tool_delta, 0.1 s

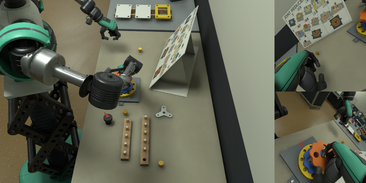R -65 977 1007, -1 100 -1, -31 1 95, 16, tips 17 25 107, 17 68 108, 6 45 63, -10 43 56, -22 42 51. L -144 952 1317, 1 100 0, -100 1 4, 11, tips 17 -28 106, 17 -66 108, 6 -44 74, -10 -40 66, -21 -39 59. Base. Camera 1051, 0 72 70, 100 0 0

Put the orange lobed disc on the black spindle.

R500500501500499501485t502518492i504483492m500500500r500500500l501500500 L501500500t501500500i500500500m500500499r500500500l500500500 B500500500
